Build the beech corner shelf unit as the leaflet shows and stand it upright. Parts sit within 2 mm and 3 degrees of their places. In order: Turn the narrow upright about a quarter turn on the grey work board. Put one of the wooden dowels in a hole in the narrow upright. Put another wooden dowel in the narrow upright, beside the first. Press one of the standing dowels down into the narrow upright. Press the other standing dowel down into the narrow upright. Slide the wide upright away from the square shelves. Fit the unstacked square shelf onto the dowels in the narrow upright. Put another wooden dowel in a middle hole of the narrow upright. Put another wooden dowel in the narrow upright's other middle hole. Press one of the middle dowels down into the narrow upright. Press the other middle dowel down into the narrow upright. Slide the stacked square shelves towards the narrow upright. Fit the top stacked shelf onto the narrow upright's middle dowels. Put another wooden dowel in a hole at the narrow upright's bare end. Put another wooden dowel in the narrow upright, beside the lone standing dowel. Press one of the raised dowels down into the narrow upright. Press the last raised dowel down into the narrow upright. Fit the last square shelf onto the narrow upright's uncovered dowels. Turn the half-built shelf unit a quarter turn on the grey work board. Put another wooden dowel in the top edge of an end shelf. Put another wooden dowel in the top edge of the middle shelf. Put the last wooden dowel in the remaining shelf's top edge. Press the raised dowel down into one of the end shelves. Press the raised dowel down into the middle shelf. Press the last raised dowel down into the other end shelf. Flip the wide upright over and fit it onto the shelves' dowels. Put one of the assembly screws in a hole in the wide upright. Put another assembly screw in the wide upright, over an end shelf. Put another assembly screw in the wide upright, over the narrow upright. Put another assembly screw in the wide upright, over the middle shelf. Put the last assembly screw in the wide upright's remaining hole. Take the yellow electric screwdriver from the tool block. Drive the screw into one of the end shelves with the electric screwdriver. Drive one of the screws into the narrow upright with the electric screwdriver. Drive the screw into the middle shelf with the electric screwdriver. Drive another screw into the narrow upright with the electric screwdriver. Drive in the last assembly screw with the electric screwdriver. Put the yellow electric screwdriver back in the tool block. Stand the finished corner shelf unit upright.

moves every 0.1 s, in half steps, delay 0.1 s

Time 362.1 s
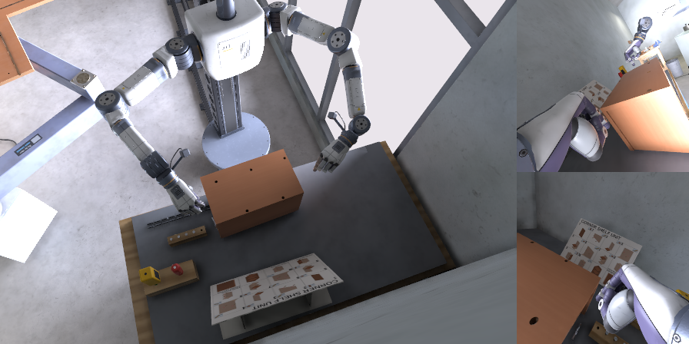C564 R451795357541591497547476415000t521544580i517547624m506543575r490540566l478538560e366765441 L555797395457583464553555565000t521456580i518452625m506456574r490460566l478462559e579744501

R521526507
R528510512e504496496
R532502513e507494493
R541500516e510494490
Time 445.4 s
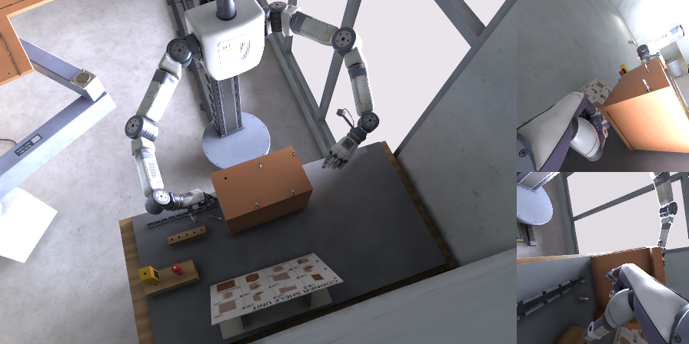C564 R448828366546584470562494578061t516495624i515598626m506543574r490540566l478539560e386791434 L564797399457583464553555565000t521456580i518452625m506456574r490460566l478462559e584748505

Rt500510493i500489490
Rt500511486i500487484
Rt500510485i501489484
Rt501511488i501490490
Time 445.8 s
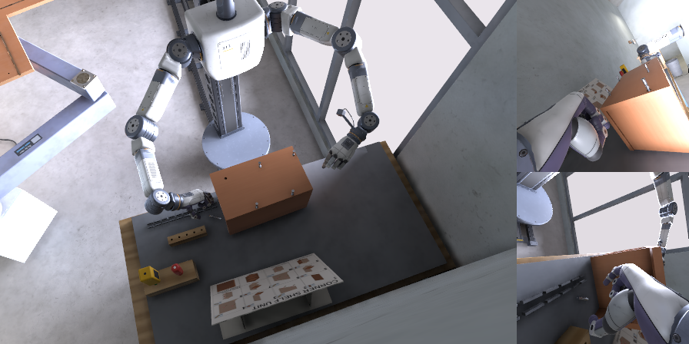C564 R448828366546584470562494578035t516512615i515580614m506543574r490540566l478539560e386791434 L564797399457583464553555565000t521456580i518452625m506456574r490460566l478462559e584748505

Rt501512495i501490497
Ri501489499
Rt500504500i500499500
Rt500501499i500499499m500500498r500500499l501500498
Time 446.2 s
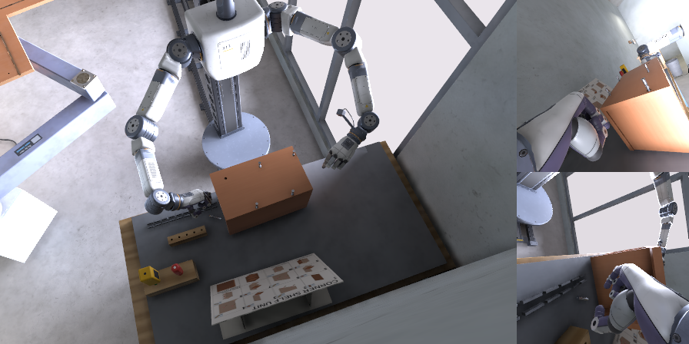C564 R448828366546584470562494578016t517524607i517568608m506543574r490540566l478539560e386791434 L564797399457583464553555565000t521456580i518452625m506456574r490460566l477462559e584748505

Rt500501499i500496500m500501500r501500500l501500500
Rt500498500i500497500
Rt500501499i501494499m500500499r500501499l500501499
Rt501504500i500498500m500500501r499500500l500501500
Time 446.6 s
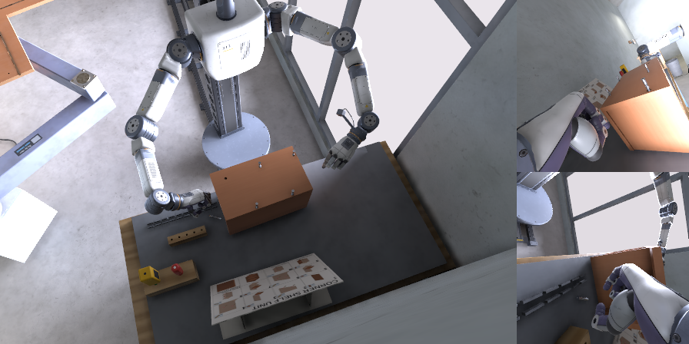C564 R448828366546584470562494578016t517524606i517567608m506544574r491540566l479539560e386791434 L564797399457583464553555565000t521456580i518452625m506456574r490460566l477462559e584748505

hold
Rt501502500m500500501r500500501l500500501
Rt500502499i501496499m500500499r500500499l500500499
Rt500499500i500499500m501500500r500500501l500499500
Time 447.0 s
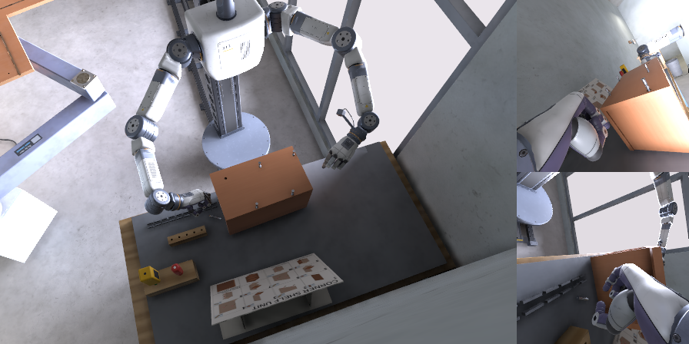C564 R448828366546584470562494578011t518528606i518564608m506544574r490540566l478540559e386791434 L564797399457583464553555565000t521456580i518452625m506456574r490460566l478462559e584748505

Rt500503500i501496499m500500499r500500499l500500499
R504506499t500501501i500502501m500500501r500500501l501500501
R513518496
R518532493
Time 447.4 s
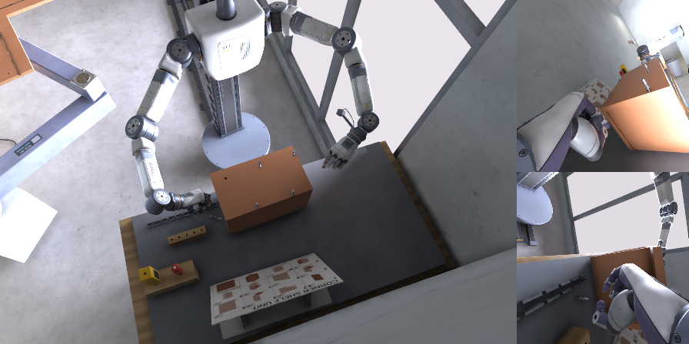C564 R449830365546584470562494578009t518530606i518564608m506543574r490540566l479539560e387792433 L564797399457583464553555565000t521456580i518452625m506456574r490460566l478462559e584748505

R521536490t500499500
R520536492499500501500e521504490
R516532493
R510530493
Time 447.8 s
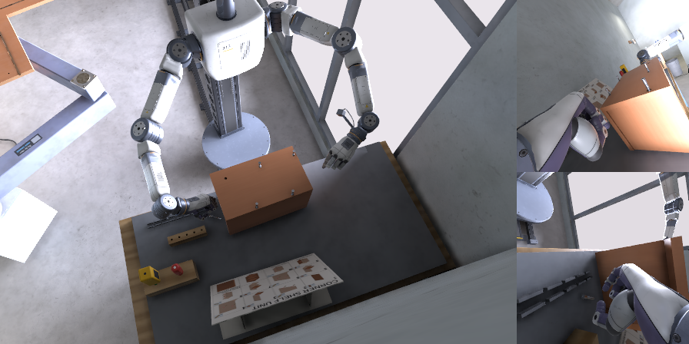C564 R453837364545584470562495579010t517529606i518565608m506544574r490540566l479539560e392793432 L564797399457583464553555565000t521456580i518452625m506456574r490460566l478462559e584748505

R507530493
R507526493
R504516496
hold
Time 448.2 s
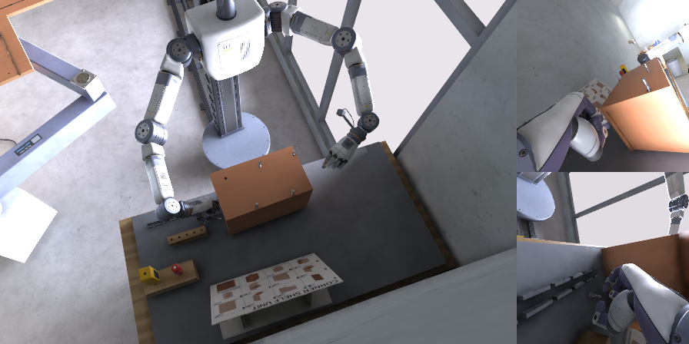C564 R455842362545584470562495578010t517529606i518565608m506544574r490540566l479539560e396795431 L564797399457583464553555565000t521456580i518452625m506456574r490460566l478462559e584748505

hold
hold
hold
R500510500
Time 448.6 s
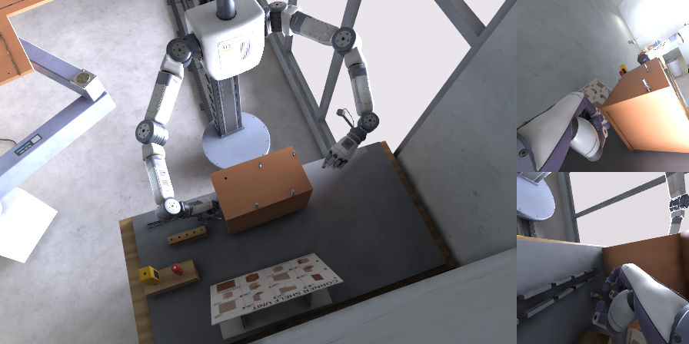C564 R455842363545584469562495578010t517529606i518565608m506544574r490540566l479539560e395795431 L564797399457583464553555565000t521456580i518452625m506456574r490460566l477462559e584748505

R500520500
R500522500
R500516500
R500512500
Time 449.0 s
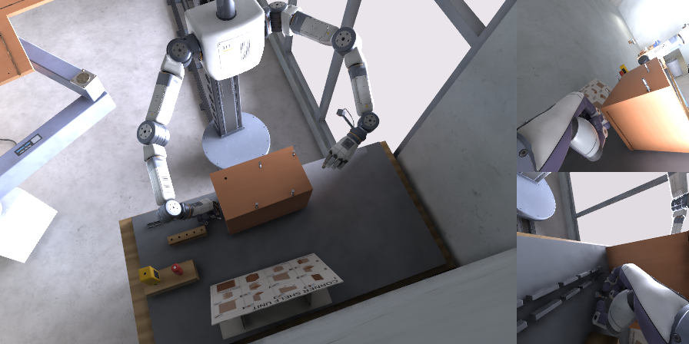C564 R455846362545584470562495579010t517529606i518565608m506544574r490540566l479539560e397796431 L564797399457583464553555565000t521456580i518452625m506456574r490460566l478462559e584748505

R500508500
R500506500
hold
Ri499500500
hold
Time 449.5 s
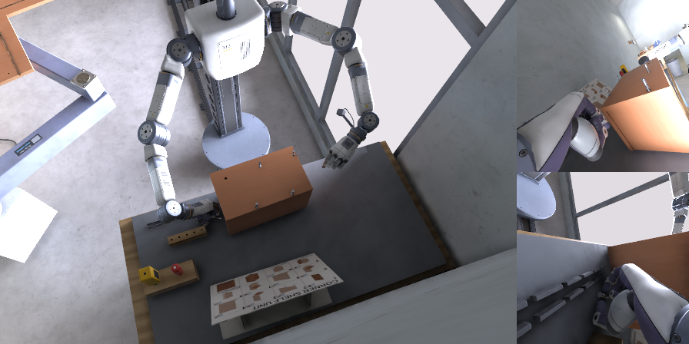C564 R455847362545584469562495578010t517529606i518565608m506544574r490540566l479539560e397796431 L564797399457583464553555565000t521456580i518452625m506456574r490460566l478462559e584748505

Rt501505501i500495500
hold
Ri501495500
Ri501495500
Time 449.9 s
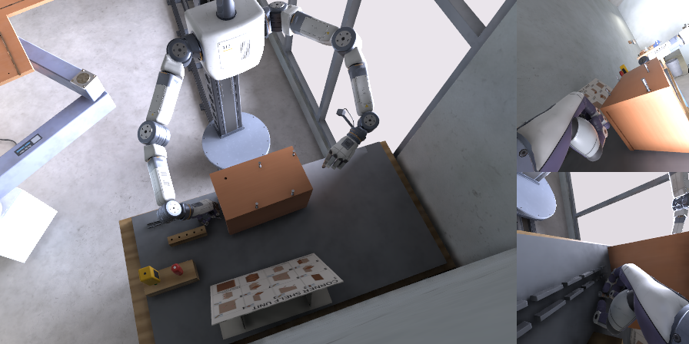C564 R455847363545584469562495578005t517533606i518561608m506543574r490540566l479539560e397796431 L564797399457583464553555565000t521456580i518452625m506456574r490460566l477462559e584748505

Ri501495500
Rt500502500i500495500
Rt500502500i500495500
Rt500503500i500495500
